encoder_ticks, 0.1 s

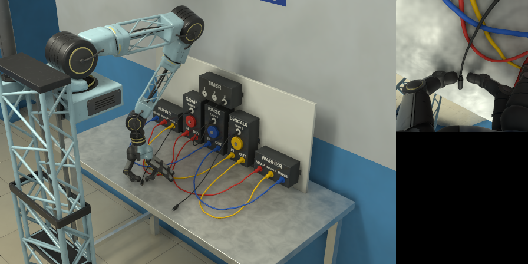R joints 5 86 18 121 51 -35 -3, 389 72 5, -5 -15 -99, 71 -70 7, 17, tips 0 -21 157, 30 126 156, 0 19 160, -30 125 156. Torso joints 904. Camera -898 -1564 1382, 62 62 -48, 71 -71 0
2101,3024,2250,3422,2628,1651,2013,17,0,-21,157,30,126,156,0,19,160,-30,125,156,904

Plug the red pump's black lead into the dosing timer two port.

2102,3024,2249,3421,2629,1654,2011,10,0,-17,158,30,125,156,0,14,160,-30,124,157,904
